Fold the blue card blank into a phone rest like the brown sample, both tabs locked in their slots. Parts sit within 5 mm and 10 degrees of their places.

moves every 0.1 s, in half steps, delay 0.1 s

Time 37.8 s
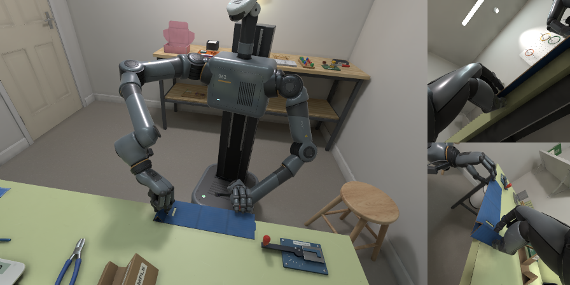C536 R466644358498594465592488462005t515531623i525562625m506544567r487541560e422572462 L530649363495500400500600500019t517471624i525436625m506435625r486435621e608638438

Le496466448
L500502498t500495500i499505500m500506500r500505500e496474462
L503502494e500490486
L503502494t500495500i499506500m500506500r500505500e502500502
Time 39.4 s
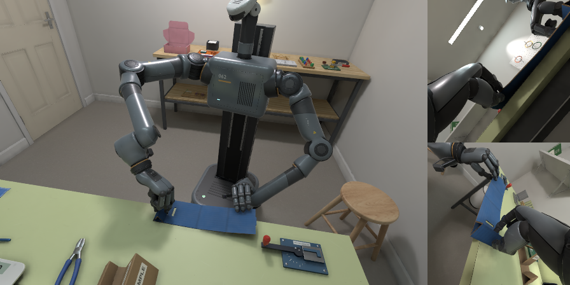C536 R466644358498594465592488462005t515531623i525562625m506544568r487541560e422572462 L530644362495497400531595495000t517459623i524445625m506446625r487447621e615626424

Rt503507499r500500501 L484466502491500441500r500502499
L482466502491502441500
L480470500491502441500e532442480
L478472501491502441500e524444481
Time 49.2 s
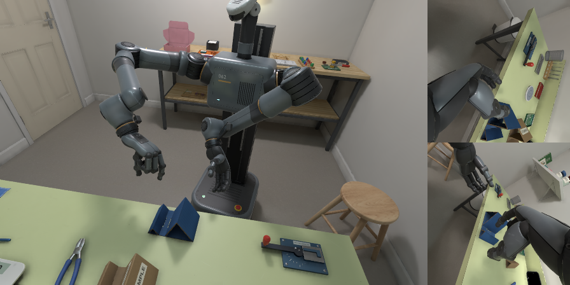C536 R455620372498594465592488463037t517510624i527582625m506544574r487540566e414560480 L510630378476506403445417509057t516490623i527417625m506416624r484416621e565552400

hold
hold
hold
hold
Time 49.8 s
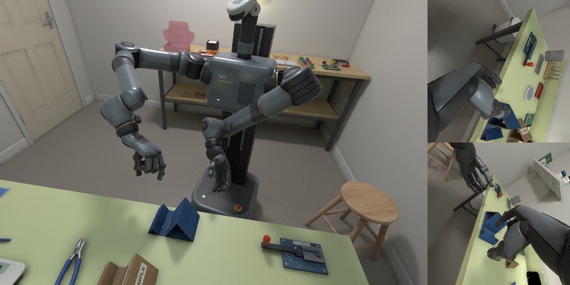C536 R455620372498594465592488463037t517510624i527582625m506544574r487540566e414560480 L510630378476506403445417509057t516490623i527417625m506416624r484416621e565552400

done
